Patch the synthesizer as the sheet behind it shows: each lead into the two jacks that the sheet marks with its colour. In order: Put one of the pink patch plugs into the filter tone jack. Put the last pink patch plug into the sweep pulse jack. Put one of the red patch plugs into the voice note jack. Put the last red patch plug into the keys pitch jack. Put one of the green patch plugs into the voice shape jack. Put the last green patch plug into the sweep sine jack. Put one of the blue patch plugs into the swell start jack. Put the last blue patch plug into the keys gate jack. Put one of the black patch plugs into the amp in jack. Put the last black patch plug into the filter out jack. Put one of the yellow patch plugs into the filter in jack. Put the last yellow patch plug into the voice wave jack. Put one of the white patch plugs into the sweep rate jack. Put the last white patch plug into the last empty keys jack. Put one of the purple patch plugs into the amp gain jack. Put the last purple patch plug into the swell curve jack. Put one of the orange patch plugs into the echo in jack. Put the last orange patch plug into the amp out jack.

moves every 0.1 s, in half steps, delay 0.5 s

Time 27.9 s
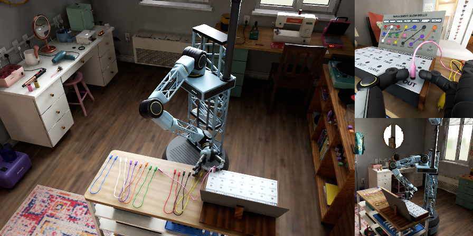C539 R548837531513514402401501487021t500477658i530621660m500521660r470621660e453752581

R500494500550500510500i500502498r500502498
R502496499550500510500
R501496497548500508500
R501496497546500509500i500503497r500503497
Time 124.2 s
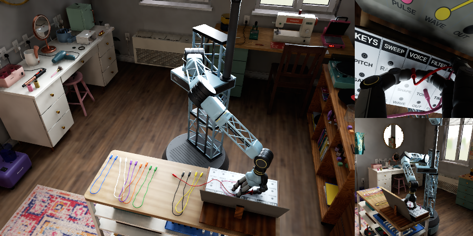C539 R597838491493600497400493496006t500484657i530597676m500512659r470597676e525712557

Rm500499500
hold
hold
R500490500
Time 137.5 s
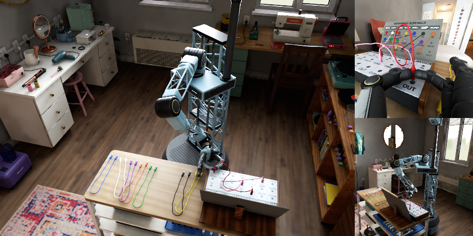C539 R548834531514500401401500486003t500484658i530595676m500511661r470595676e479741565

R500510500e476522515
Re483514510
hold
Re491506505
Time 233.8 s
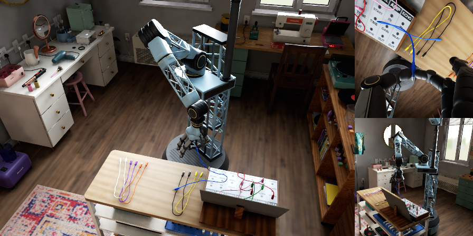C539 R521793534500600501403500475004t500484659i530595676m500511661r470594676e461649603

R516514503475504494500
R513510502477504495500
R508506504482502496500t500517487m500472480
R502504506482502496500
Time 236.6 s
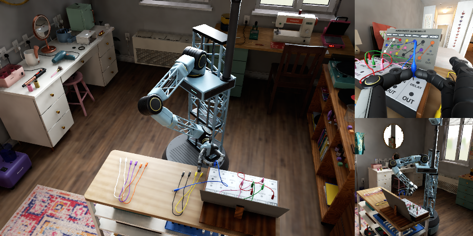C539 R548825532515496401401499485004t500485658i530595676m500512662r470594676e453747579

R500500500
hold
R500500500
R501502502
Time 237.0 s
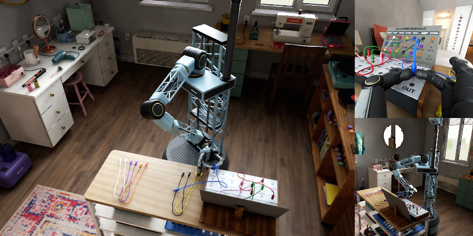C539 R548832532515493401401499485004t500485658i530595676m500512662r470594676e456756580

R500506506504500499500
R501510508
R500510506503500497500t500516489m500471477
R503508501503500497500
R501506496
R500506494
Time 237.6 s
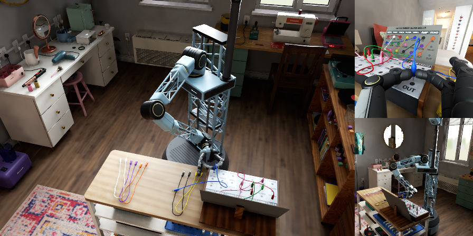C539 R548833532515494401401499485004t500485658i530595676m500512662r470594676e456757580

R502506493
hold
R500502500
R500504500
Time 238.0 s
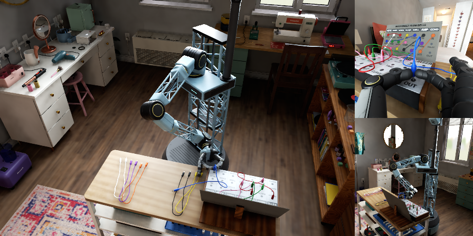C539 R548834533515496401401501485004t500485658i530595676m500512662r470594676e456758580

R501504502
R501506502
R501508502
R501508502
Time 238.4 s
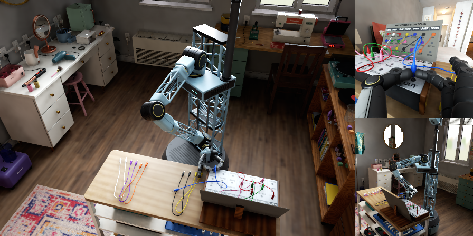C539 R548835532515496401401501485004t500485658i530595676m500512662r470594676e456759580

R501508502
hold
hold
hold
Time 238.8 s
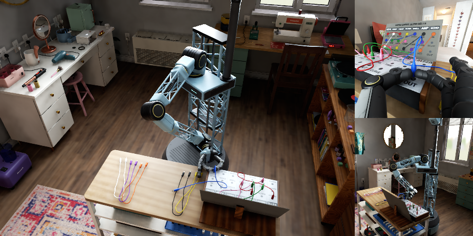C539 R548836532515496401401501485004t500485658i530595676m500512662r470594676e456759580

R500502500
hold
hold
hold
Rt500512493m500477483
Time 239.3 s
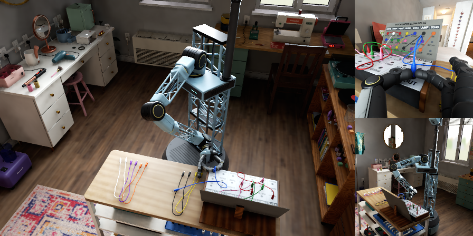C539 R548837532515496401401501485004t500485658i530595676m500512662r470594676e457760581

Rt500504498m500491495
Rt500499500m500500501
Rm500501500
Rt500499500
R500500500t500498500m500502500
Rt500496500m500504500
Rt500494500i500510495m500508499r500510495
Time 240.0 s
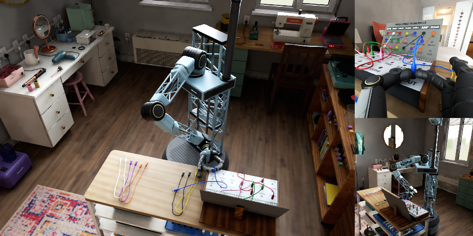C539 R548837532515496401401501485004t500485658i530595676m500512662r470594676e456760581

Rt500493499i500517491m500508498r500520489
Rt500496500i500517490m500505499r500520489
Rt500498500i500516489m500502499r500518488
Ri500513490r500512491
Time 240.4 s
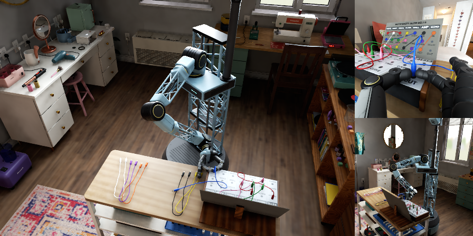C539 R548837532515496401401501485008t500483658i530595676m500514662r470594676e457760581

Rm500499499
R500498500503500501500i500506496r500504496
R500498500509502501500i500504497
R500498500520502503500r500502498
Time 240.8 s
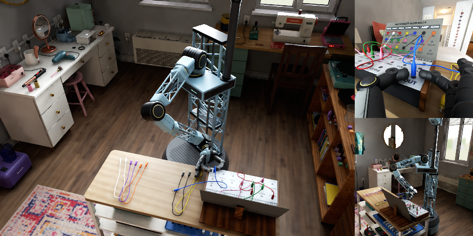C539 R548837532515496401401501485021t500477658i530613666m500521661r470616664e457760581

R500498500530500506500r500503497
R499496498536500506500i500504497r500503497
R501496496541502507500r500505496
R501496497543502508500i500503497r500503497
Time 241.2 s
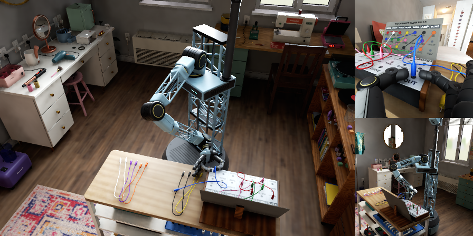C539 R548837532515498401401501485021t500477658i530624658m500521660r470622659e456760581

R499494498545502507500
R499494498545500507500r500505496e500402489
R499496498543500508500r500503497
R501496497544500510500
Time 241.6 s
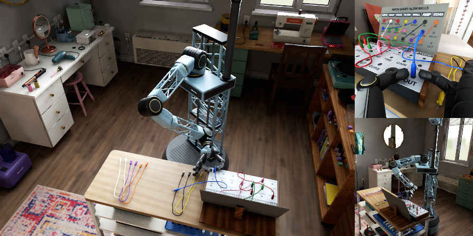C539 R548837531513524404401501487020t500477658i530624658m500521660r470620661e452747580

R501496497546500509500r500504496
R501494496546500509500r500503497
R499494496545502507500r500503497
R499496496543502508500r500503497
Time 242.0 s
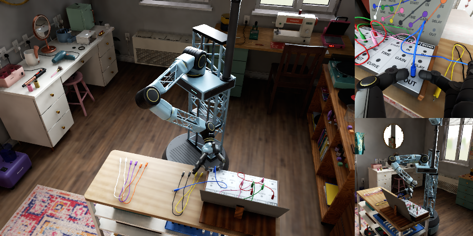C539 R548837531511550414401500488020t500477658i530625657m500520660r470621660e451733579

R501496496543500508500r500503497
R501496496541500509500r500503497e561412491
R499496496537500508500r500503497
R499496496535500509500e550448493
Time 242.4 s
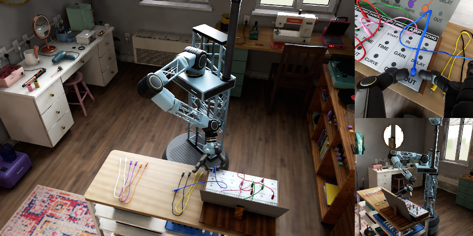C539 R548837531506575434401498488020t500477658i530625657m500520660r470619662e455712576

R498496494534500507500r500505496e526478495
R498498494534500507500e502510495
R496498495535500509500e499524492
R499498498536500506500r500505496
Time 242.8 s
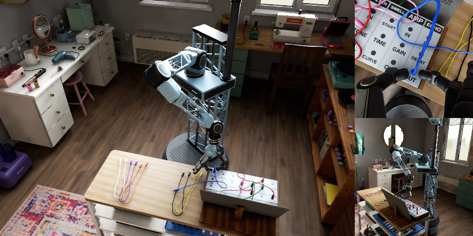C539 R548837531502591459401496488020t500477658i530625657m500520660r470617664e466693574

R502500499527500505500r500505496
R500500500516500503500
R499500503507500502500
Rr500502498
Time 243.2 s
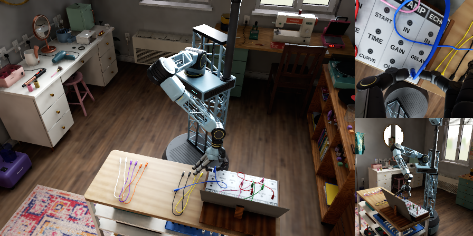C539 R548836531496599485401494486020t500477658i530625657m500520660r470620661e472689573

hold
hold
hold
R500500500
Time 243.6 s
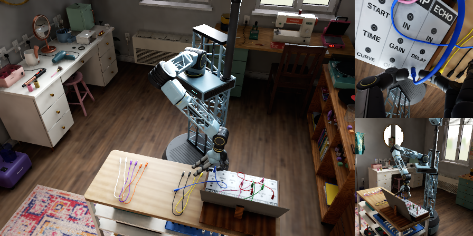C539 R548836531494600498401494486020t500477658i530625657m500520660r470623658e473692571

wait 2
R500500500t500502500m500499500r500502498
Rt500505500m500495500
Rt500505500
Rt500504500m500495500
Rt500504500m500495500
Rm500495500
Rt500502498i500499501m500495497r500502498
Rt500509493i500494505m500484489r500499501
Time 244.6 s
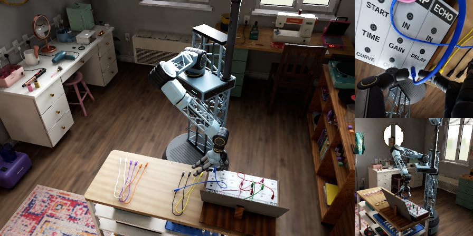C539 R548836531494600499401494486017t500478658i530625657m500519660r470622659e473693571

Rt500516489i500493506m500474481r500496504
Rt500518487i500492506m500472479r500492506
Rt500519488i500492506m500471480r500491507
R500494500i500492506r500492506
R500492500i500492505r500492505
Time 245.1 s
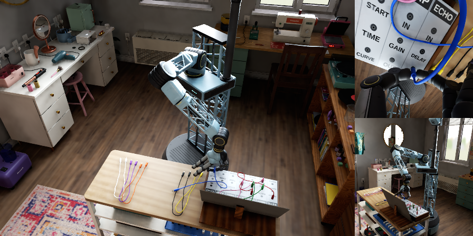C539 R548836531494600499401494486008t500482658i530624657m500514660r470622660e473693571

R500486500i500492505r500495503
R500480500i500492505r500496503
R500478500i500492505r500494503
R501478502i500492505r500496502
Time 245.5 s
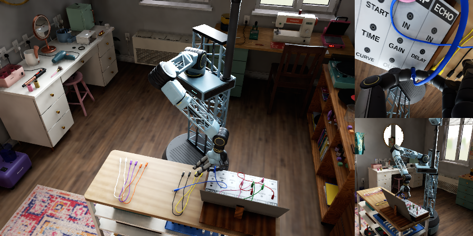C539 R548836531494600499401494486006t500484657i530616664m500512658r470614665e473693571

R501458502
R500434500i500496502r500497501
R497416499500502500500
R501414497500508500500r500495502
